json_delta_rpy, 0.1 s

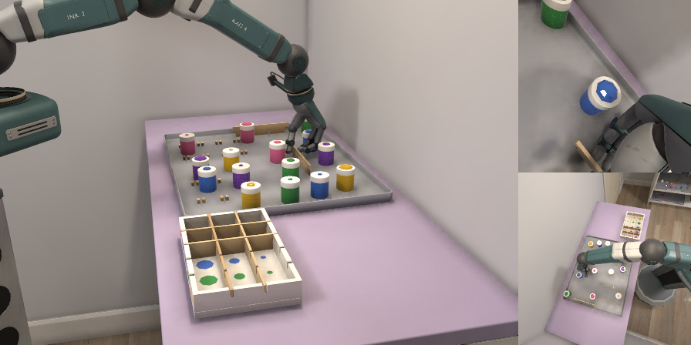R 614 -387 24, -30 22 -93, 75 -55 -37, 11, tips 15 18 125, 20 45 120, 5 41 112. Base. Camera -596 -1022 504, 79 49 -37, 52 -85 -2

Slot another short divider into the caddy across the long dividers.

{"arm": {"grip": 0.07, "thumb": {"thumb_x": -2.0, "thumb_y": -2.0, "thumb_z": 0.0}}}
